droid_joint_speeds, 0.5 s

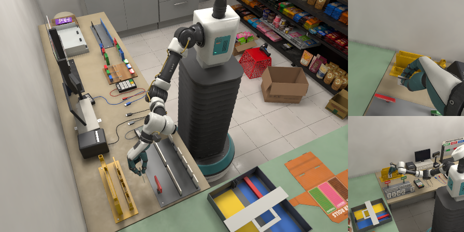R joints 26 38 87 2 -82 91, 543 -562 157, 49 3 -87, 4 -100 -1, 0, tips 15 39 124, 23 54 125, 6 54 125, -10 42 56, -22 42 51. Torso joints 357. Base. Camera 1100 -596 1139, -63 20 -75, 31 95 0

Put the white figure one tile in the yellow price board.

[0.48, -0.05, -0.79, -0.05, 0.40, -0.27, 1.00, -0.002, 0.000, 0.000, 0.000, 0.000, 0.000, 0.000, 0.000, 0.000, 0.000, 0.000, 0.000, 0.000, 0.000, 0.000, 0.000, 0.000, 0.000, 0.000]
